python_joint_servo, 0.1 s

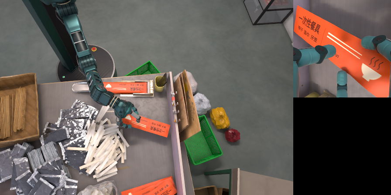R joints 29 66 55 48 -56 139, 775 -239 838, 62 11 -78, -77 -14 -63, 55, tips 0 -19 147, 36 21 153, -40 23 152. Torso joints 344. Camera 961 -468 1862, -20 33 -92, 79 61 5
arm.servo_j([0.502, 1.146, 0.962, 0.834, -0.979, 2.432])
arm.gripper.move(0.055)
arm.move_thumb(0.000, -0.019, 0.147)
arm.move_index(0.036, 0.021, 0.153)
arm.move_middle(-0.040, 0.023, 0.152)
torso.move(0.344)

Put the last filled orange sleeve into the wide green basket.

arm.servo_j([0.501, 1.148, 0.960, 0.835, -0.978, 2.432])
arm.gripper.move(0.039)
arm.move_index(0.014, 0.008, 0.144)
arm.move_middle(-0.016, 0.009, 0.145)
